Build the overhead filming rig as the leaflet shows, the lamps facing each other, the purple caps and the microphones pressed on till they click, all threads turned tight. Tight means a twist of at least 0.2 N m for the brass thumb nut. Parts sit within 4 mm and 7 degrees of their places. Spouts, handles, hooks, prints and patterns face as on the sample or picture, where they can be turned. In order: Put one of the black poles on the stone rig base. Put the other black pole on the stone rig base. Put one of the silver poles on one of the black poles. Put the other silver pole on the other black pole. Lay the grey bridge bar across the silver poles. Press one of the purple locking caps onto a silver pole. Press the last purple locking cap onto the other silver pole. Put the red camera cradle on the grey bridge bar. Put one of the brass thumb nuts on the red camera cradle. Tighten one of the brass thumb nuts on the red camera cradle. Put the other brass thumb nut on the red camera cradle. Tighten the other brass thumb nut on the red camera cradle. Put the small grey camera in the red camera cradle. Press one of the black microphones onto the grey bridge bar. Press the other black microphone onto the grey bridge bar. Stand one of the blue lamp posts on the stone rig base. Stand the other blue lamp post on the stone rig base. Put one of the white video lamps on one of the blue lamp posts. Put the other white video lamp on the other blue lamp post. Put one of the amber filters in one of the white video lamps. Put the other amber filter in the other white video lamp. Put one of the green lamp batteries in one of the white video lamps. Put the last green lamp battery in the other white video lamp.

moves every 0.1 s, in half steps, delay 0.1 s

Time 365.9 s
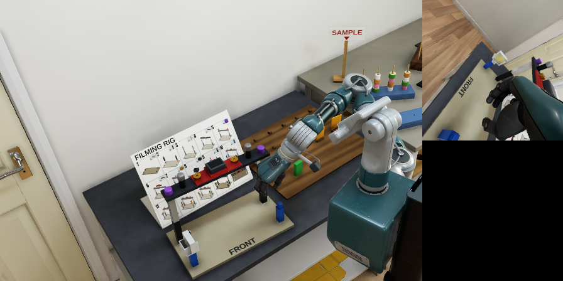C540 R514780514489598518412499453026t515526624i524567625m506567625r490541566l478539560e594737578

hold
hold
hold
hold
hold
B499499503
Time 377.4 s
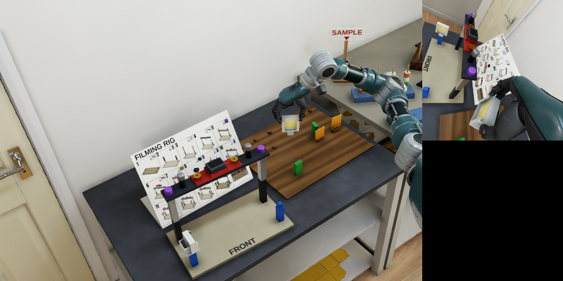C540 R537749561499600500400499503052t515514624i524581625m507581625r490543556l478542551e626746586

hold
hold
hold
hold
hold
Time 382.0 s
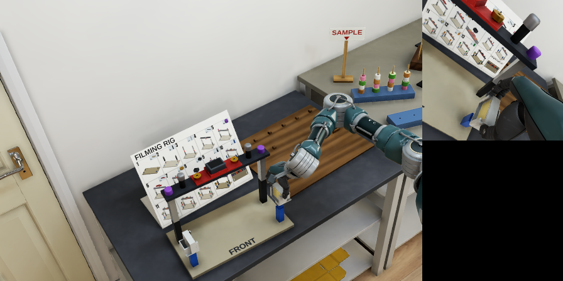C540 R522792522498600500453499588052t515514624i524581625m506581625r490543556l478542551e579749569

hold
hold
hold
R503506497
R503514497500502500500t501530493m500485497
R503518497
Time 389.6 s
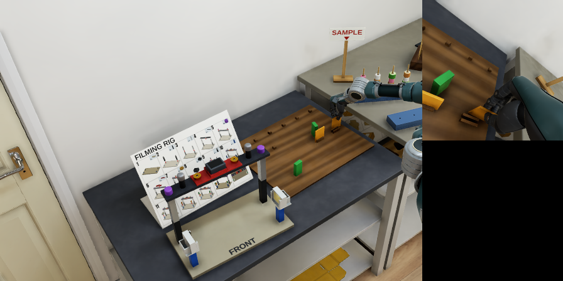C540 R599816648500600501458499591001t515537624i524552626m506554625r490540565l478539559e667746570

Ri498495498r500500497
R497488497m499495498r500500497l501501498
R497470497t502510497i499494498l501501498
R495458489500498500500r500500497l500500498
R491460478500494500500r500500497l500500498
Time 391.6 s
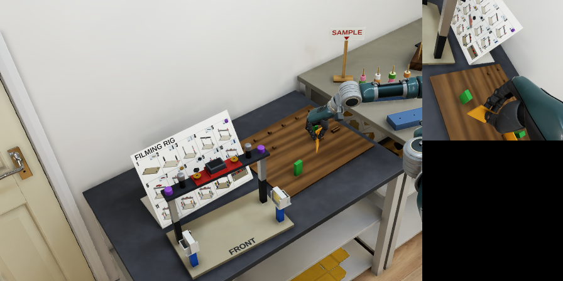C540 R563786581500600501406500535000t515538624i524552625m506554625r490542556l478542551e670735567

R437474398500460500500
R435474398500462500500
R435474398498464499500
R433474401498466500500
R431476401500466500500
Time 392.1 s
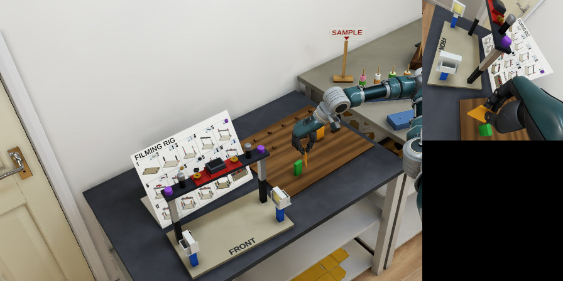C540 R547780556501600500400501502000t515538624i524552625m506554625r490542556l478542551e653736576

R428478404500468500500
R426478405500472500500
R424480407500474500500
R424482407500472500500
R433486417500474500500
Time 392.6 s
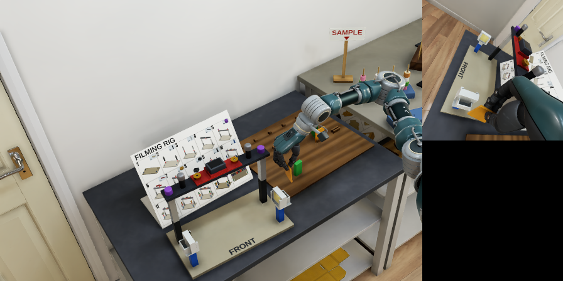C540 R529775532501600501403501476000t515538624i524552625m506554625r490542556l478542551e624740582

R448492436500476500500
R470504460500484500500
R490518482
R499520496499498502500
R502512500
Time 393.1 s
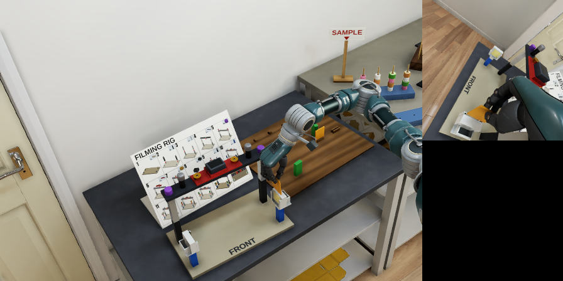C540 R519776521501600501407502462000t515538624i524552625m506554625r490542556l478542551e604745579

hold
hold
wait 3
R506498499
hold
hold
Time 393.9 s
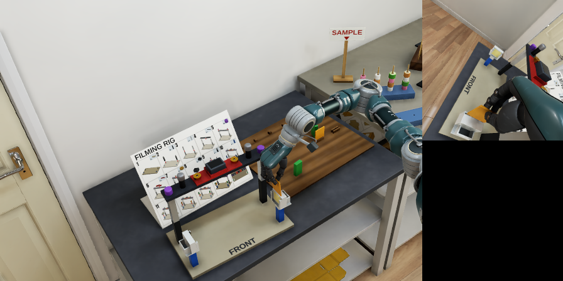C540 R519777521501600500408501462000t515538624i524552625m506554625r490542556l478542551e605744580

hold
hold
R502500500494500501500
R500502502488498503500
R501504504486500503500
R501504504488500503500
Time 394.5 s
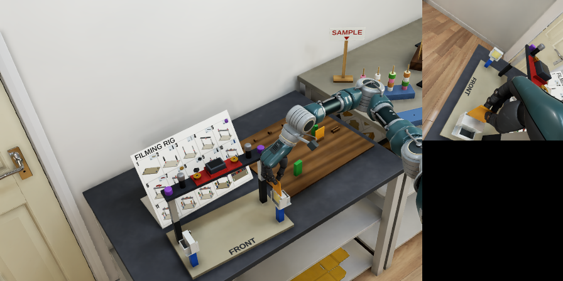C540 R519777521499600495408498461000t515538624i524552625m506554625r490542556l478542551e607744580

R502506501
R502510500
R503510497
R506508499
R506506499
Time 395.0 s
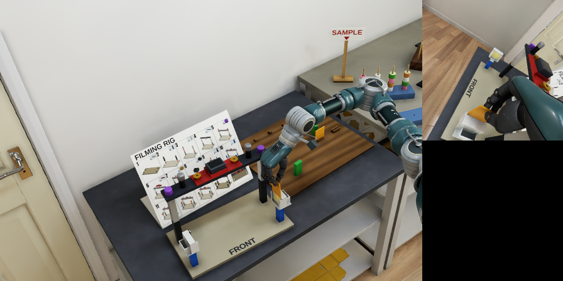C540 R519779522499600492408496461000t515538624i524552625m506554625r490542556l478542551e610743581

R504506499
R500504502
R499504502
R500504502
R503506497502500501500
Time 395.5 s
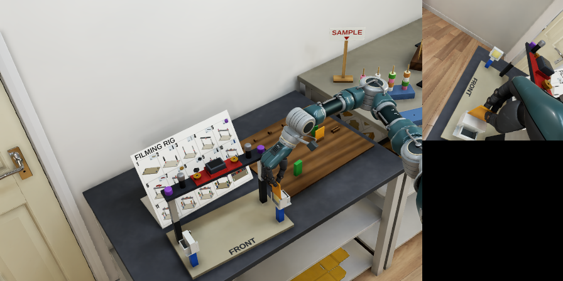C540 R519781522499600491408495462000t515538624i524552625m506554625r490542556l478542551e610743581

R504508493507500503500
R505508488510500506500
R505508488512500505500
R508508490512500505500
R506508492507500504500
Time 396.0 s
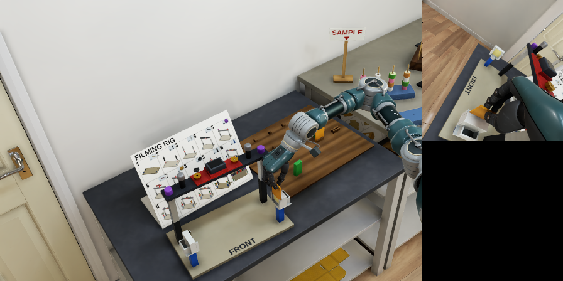C540 R519783521495600498408495461000t515538624i524552625m506554625r490542556l478542551e610743581

R503510495
R502510500
R502512500500498500500
R504510499
R504510499
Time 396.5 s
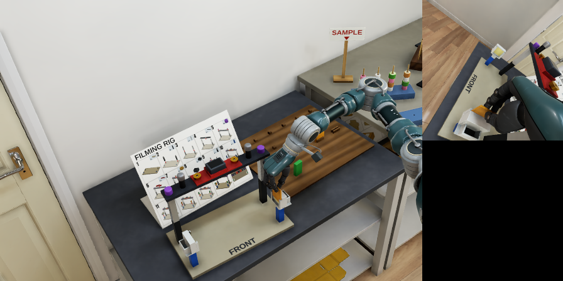C540 R520786521494600500408494460000t515538624i524552626m506554625r490542556l478542551e610743581

R502510500
R502512500
R501512498
R501512498500498500500
R501510498
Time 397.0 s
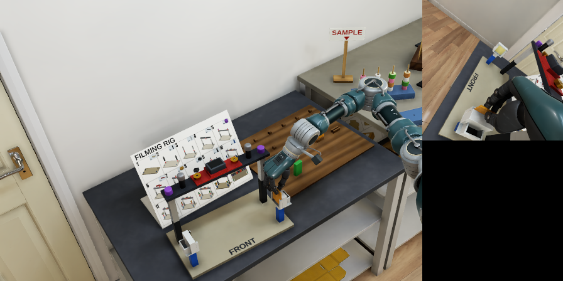C540 R520789521494600500408494460000t515538624i524552626m506554625r490542556l478542551e611743581

R502510500
R503508497
R503504497
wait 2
R502500500t501505498i499497499m500498499
R502498500t499500500i500499500m500499500
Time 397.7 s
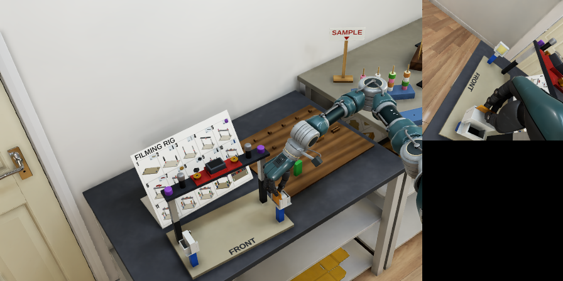C540 R520791521494600500409494460000t515538624i524552626m506554625r490542556l478542551e611743581

Rt500499500i500501500m500501500
R503494497t500498500i500502500m500502500
R504480499500502500500t500498500i500503500m500503500
R507464503t500497500i500503500m500503500
R523452519502502500500t500497500i500505500m500504500r500500501l500500501
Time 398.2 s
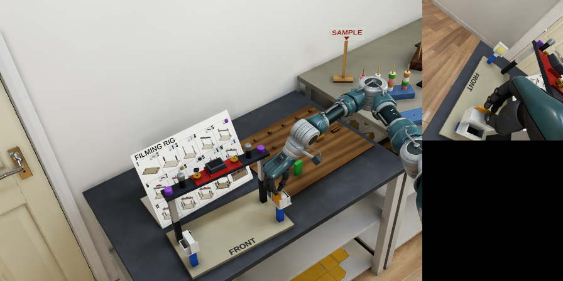C540 R520789521494600500408494460005t514536624i524555626m506557625r490542556l478542551e611743581

R544448537504502501500t500499500r500500503l501498503e557486505
R563450557504504501500t501494500i500509500m500507500r500499503l500499503e587486504
R572458571506504501500t501491500i500510500m500509500r500498507l501498505e609482501
R572476586506504501500m500508500r500499505l500499503e613480492
R565492593506504501500r500499504l500500503
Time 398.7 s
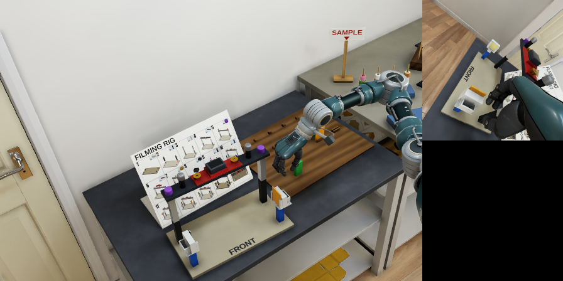C540 R533777535493600504407495463023t515528624i524566626m506566625r490540562l478540556e627740582

R559508599506504501500r500500502l500500502
R553516602506506501500r500500502
R549522603r500500502
R547526602504506499500l501500501
R545532602506506499500e551512482
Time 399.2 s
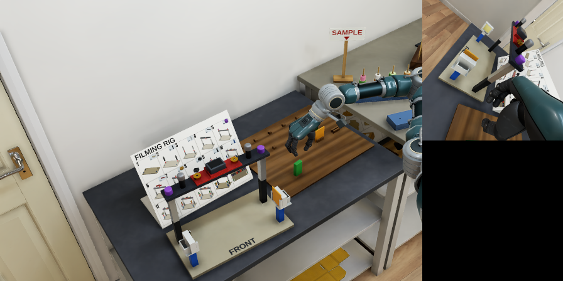C540 R546780561493599508406496466029t515525624i524568626m506569625r490540566l478540558e651736577

R543534603
R541534603504504501500
R541534603504504501500
R539534602506504501500
R539534602506504499500
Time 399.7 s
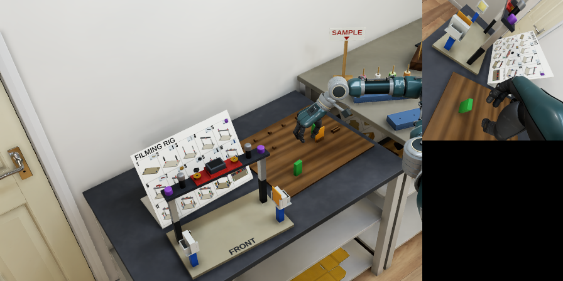C540 R557789588493599512405497470029t515525624i524568626m506569625r490540566l479540559e662739573

R539536602506504499500
R537536602506502501500
R537536602506500501500
R535536603506500499500
R533538603506498499500
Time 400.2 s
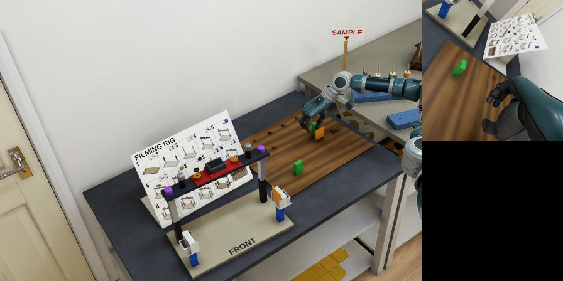C540 R567799614493598516404498472029t515525624i524568626m506569625r490540566l479540559e662745573

R532540599506498501500
R529536586506500501500
R522532567
R511528538504502499500
R504524516
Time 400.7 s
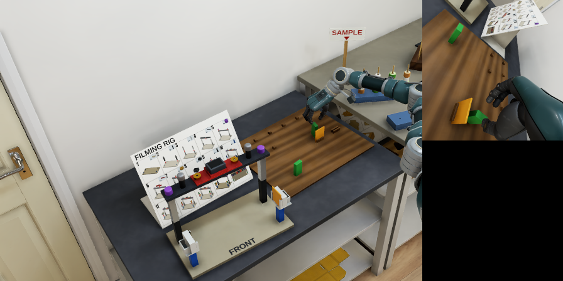C540 R574808637493598520404499471029t515525624i524568626m506569625r490540566l479540559e654751576

R500514502
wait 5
R499500496
hold
hold
R499498496
hold
hold
R500512498500498500500t500501500i499498500m500499500
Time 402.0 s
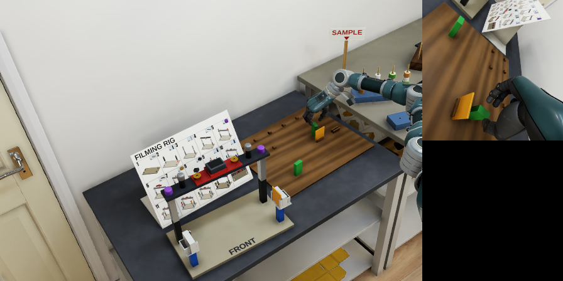C540 R574811638494598521404500472029t515525624i524568626m506569625r490540566l479540559e652753576

R500524498t500506499i499496499m500497499r500500498l500500499
R499528496t500504501i500494500m500495500r500501500l500499501
R499522496i500495500r500500501
R500512498t500502500i500496500m500496500r500500501
R500504498t500505500i500494500m500495500
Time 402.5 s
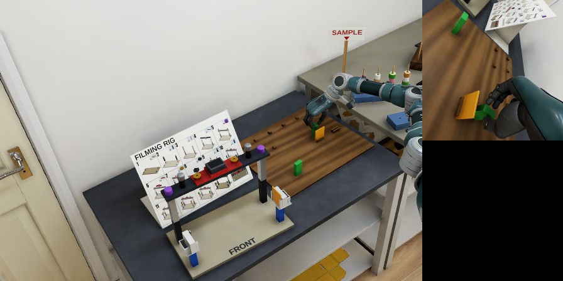C540 R574816637494598520404500471020t515528625i524563626m506564625r490540566l479539560e652754576

Rt500505500
Rt500504500i500495500m500496500
Rt500499500i500499500m500495500
Rt500505499i499497499m500499500
Rt501512497i499494498m500497498r500500498l500501498
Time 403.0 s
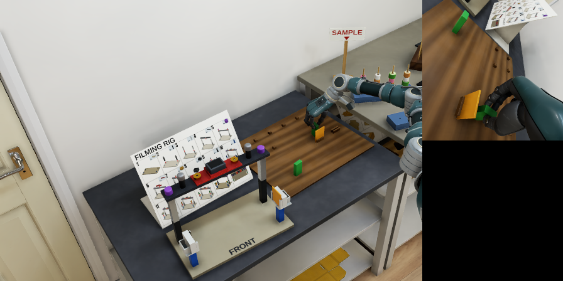C540 R574816638493598521404500471013t515531625i524558626m506559626r490540566l479539560e651755576

Rt502519494i498492497m500495497r500500497l501500497
Rt502519493i498491496m500493496r500500497l501500497
R500484498i498490496m500492496r500500497l501501497
R499458496i498489496r500500497l501500497
R497440495500508500500r500500497l500500498
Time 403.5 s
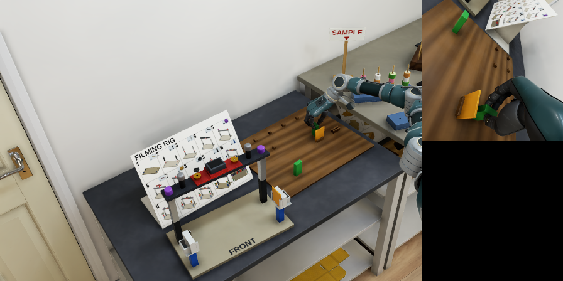C540 R574816638493598520404500471010t515534624i524558625m506559625r490540563l479539557e652755576

R494436493500518500500r500500497l500500498
R487446489500528500500
R480462484500536498500r500501497l500501498
R477476481500542498500
R475484481500542500500
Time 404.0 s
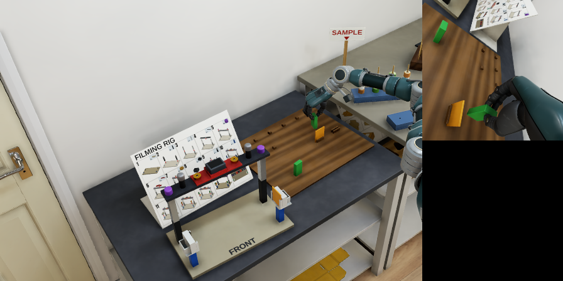C540 R572803636497598521401500488010t515533624i524558626m507559625r490540559l479540553e656747575

R475488481500542500500r499501498l500501499
R473488482500544500500
R473490482498544500500
R471492480498544500500r500502499l500501499e476462504
R471496482500542500500e469474507
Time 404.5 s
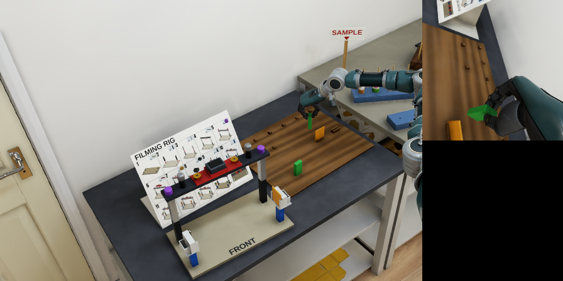C540 R566799632505598520403500525010t515533624i524558626m507559625r490541556l478541552e655735575

R471502482500542500500
R474514484500542500500
R476530485498540500500
R481544490500534500500
R488548495500522500500
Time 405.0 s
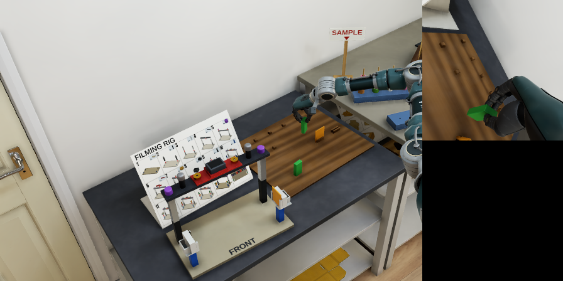C540 R559802628512598516418501557010t515533624i524558626m507559625r490543556l478542551e647730577

R497536495500512500500
R501516498
hold
hold
hold
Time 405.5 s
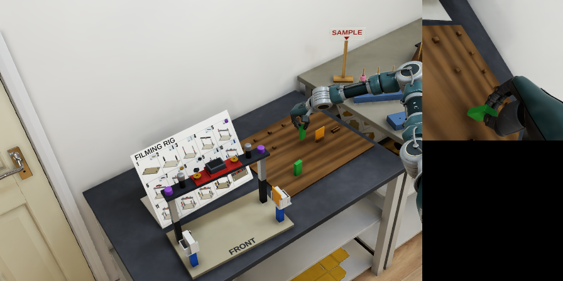C540 R558809628513598514425501566010t515533624i524558626m507559625r490543556l478542551e643731578

R501508498501502504500
R503518497501504506500
R503526497
R501524496
R499516496
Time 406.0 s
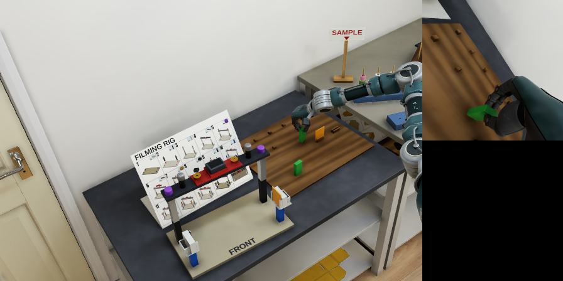C540 R558813628511598514426499567010t515533624i524558626m507559625r490543556l478542551e643732578

hold
hold
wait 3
R502498500
hold
hold
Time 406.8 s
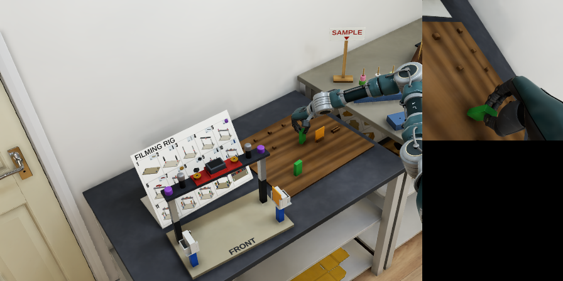C540 R558815628511598514426499567010t515533624i524558626m507559625r490543556l478542551e642732579

Rt503517495i499490497m499491497
hold
hold
R500502498
R500504498
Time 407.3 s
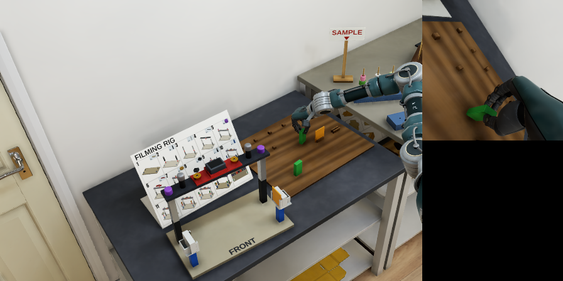C540 R558815628511598514426499567010t516533625i525557626m506558625r490543556l478542551e642732579

R500508498
R501508498
R501508498
R501508498
R500498500
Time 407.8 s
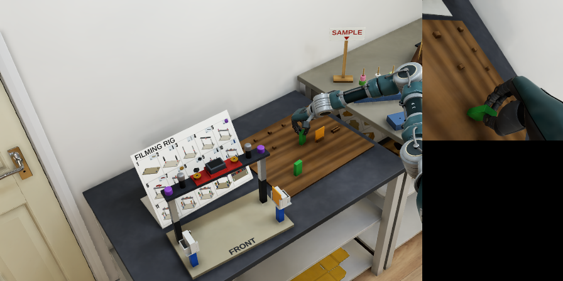C540 R558816627511598515426498567010t516533625i525557626m506558625r490543556l478542551e642732579

hold
R500498500
hold
hold
hold
Rt501510497i499496498m499496498
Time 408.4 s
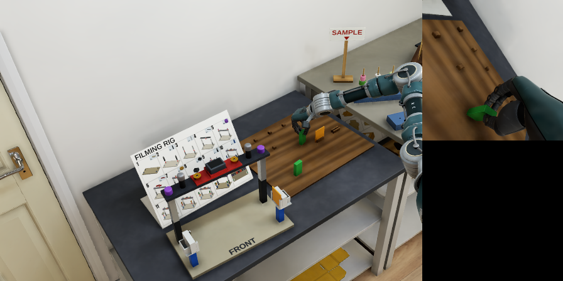C540 R558816628511598514426499567010t516533625i525557626m506558625r490543556l478542551e642732579

R501496498t499500500i500499500m500499500
Rt500499500i500501500m500501500
R500496498t500499500i500502500m500502500
R500496498t500499500i500502500m500502500
R500492498t500498500i500503500m500503500
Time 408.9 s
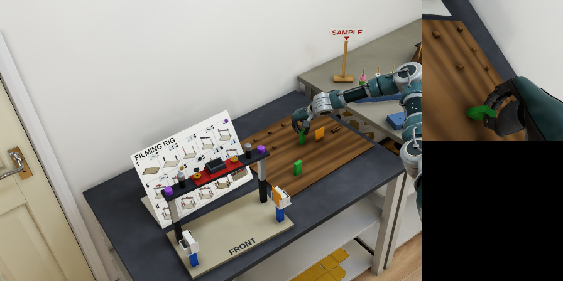C540 R558816628511598514426499567014t515530625i525559626m506560626r490543556l478542551e642732579

R501484498500502502500t500493500i499509500m500508500r500498504l500499503
R503474497500504502500t500495500r500499504
R514468497499508502500t500498500r500498507l501498506
R529468499493512506500t500504499i499497499m500499499r500499507l501498507
R561470504488518511500t500509498i499494499m500496499l501499505
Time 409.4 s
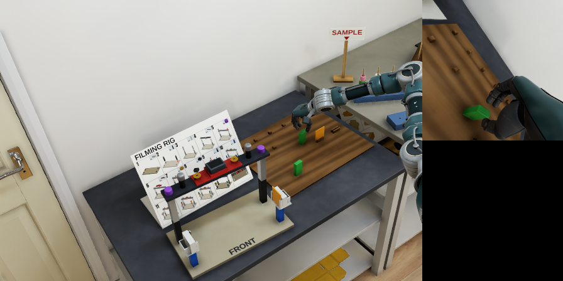C540 R560811628510599513428498570027t515525625i524568626m506568626r490541562l478540556e644731578

R584472507485522516500t500504500i500496500m500497500l500499503
R584484507485524516500t500503500i500499500m500499500e564494475
R565502505489524513500t500508498i500497499m500497499r500500498l500500498
R533518502494516508500t500499500i500501500m500499500r500500501l501500500
R512524499497508503500i500501500
